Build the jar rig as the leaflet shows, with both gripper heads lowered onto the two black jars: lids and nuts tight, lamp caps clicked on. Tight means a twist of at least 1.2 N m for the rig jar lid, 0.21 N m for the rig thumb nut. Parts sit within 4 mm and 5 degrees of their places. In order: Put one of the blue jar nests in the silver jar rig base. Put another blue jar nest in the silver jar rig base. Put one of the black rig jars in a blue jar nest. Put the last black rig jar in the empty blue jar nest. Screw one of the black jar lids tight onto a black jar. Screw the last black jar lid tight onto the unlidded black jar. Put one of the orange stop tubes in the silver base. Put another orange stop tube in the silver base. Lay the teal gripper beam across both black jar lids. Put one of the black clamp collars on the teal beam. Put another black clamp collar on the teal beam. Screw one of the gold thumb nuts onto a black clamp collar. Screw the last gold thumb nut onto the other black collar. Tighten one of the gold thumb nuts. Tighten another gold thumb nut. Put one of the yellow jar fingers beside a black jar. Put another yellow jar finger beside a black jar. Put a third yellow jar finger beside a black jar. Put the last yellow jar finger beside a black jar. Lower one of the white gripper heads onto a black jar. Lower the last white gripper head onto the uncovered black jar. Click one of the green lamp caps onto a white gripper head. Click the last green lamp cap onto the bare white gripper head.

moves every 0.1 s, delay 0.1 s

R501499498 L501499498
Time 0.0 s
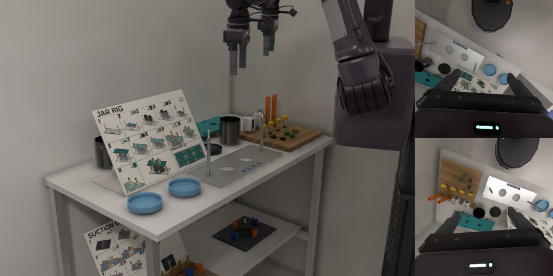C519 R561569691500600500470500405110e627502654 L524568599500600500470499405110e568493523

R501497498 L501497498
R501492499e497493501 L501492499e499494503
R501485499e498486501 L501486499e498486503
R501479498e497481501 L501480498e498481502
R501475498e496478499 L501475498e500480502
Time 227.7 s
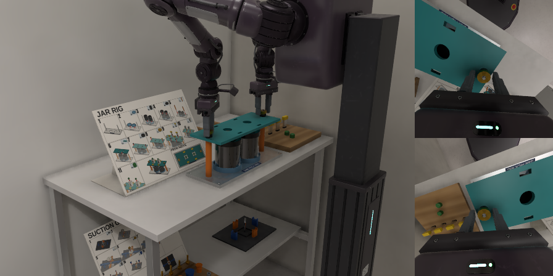C519 R556627682500600500419500441040e621536706 L501627619500600500470500405040e472511569

hold
hold
R500500499500476500500 L501499499500476500500
R500500499500451500500 L500499499500451500500
R500499498500443500500e496494501 L500500499500444500500
R500499498500443500500 L500500499500444500500
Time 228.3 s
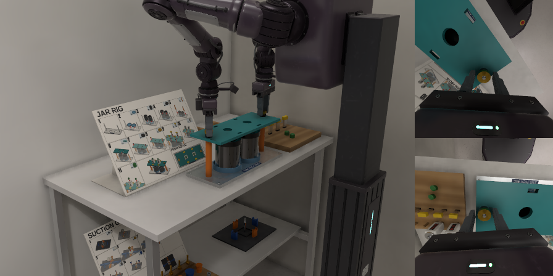C519 R556627682500600500455500411040e621535706 L501627620500600500517500401040e470513567

R500499499500443500500 L500499499500443500500
R501499499500443500500e496495501 L501499498500443500500e497511495
R500499499500443501500 L501500498500443499500
R500499499500443501500 L501500499500443499500
R501499499501443500500e496493501 L500500499499443500500
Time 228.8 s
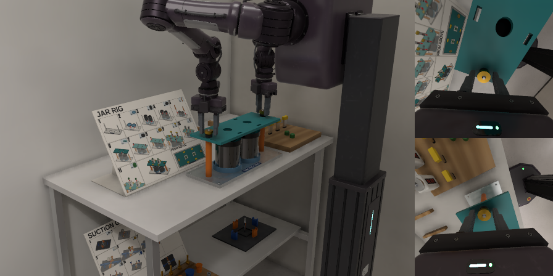C519 R556627681500600499559500419040e620532706 L501627619500600500595500470040e468520564

R501499499501443500500 L500499499499443500500
R500499499500442500500 L501499499500443500500e499508497
R500500498500442500500 L501500499500443500500
R501499499500443500500 L500500499500443500500
R501499499500443500500e496493501 L500499499500443500500
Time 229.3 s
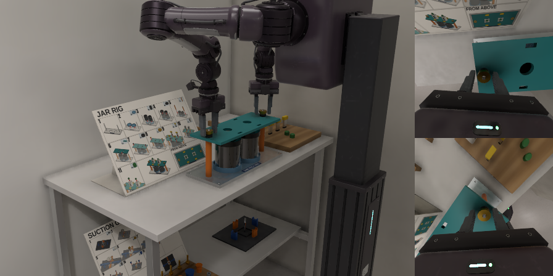C519 R556627681500600500599500516040e619530707 L501627619500600500571500571040e468526561

R501499499500443500500 L500499498499443500500
R500499499500443501500 L500500499499443500500
R500500499500443500500e496494500 L501500499500443500500e500503500
R500499499500443500500 L501499499500443500500e500496502
R500499499500443500500 L500499499500443500500
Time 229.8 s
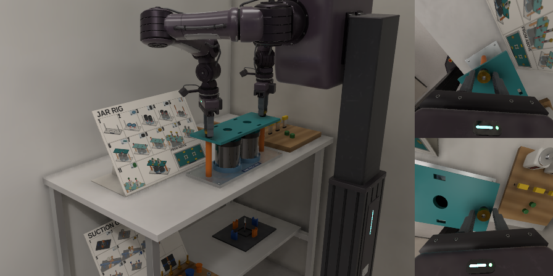C519 R556627681500600500530500595040e618526707 L501627619500600500469500595040e467531559

R501499499500443500500 L501500499500443500500e500504500
R501499498500443501500e496492500 L501500498500443500500e499496503
R501499498500443501500 L500499499500443500500
R501500499500443500500 L501499499500443499500e501501502
R500500499500443500500 L501500499500443499500e500496502
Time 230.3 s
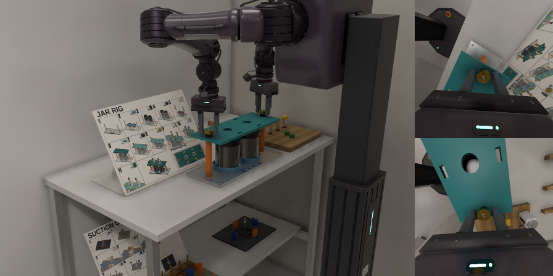C519 R556627681499600500437500578040e616522706 L501627619500600500404499527040e467531559

R500499500500443500500 L500499499500444500500
R501499499500446500472 L500499499500447500472
R500499499500465500500 L501500499500465499500
R501499499500485500500 L500500499500484499500
R501499499500495500500 L500500499500495500500
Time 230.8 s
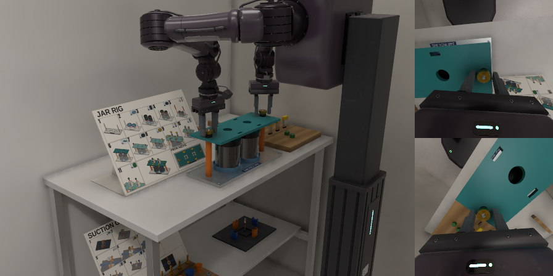C519 R556627681500600499400500492040e615520706 L501627619500600500423500436038e467533559

L501499499
hold
hold
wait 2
R500500499501523500500e497500500 L500499498500524500500e501492504
R500500499501545500500 L500499498500547500500
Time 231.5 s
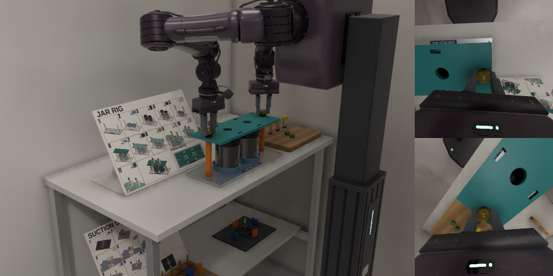C519 R556627681500600499401500489029e615519706 L501627620500600500425500434028e467534559

R500500499500552500500 L500499498500555501500
R500500499500553500500 L500499498500556501500
R500500499500553500500 L500499498500555500500e501489506
R500500499500553500500 L500499498500555500500
R500500499500552500500e498503500 L500499499501555500500
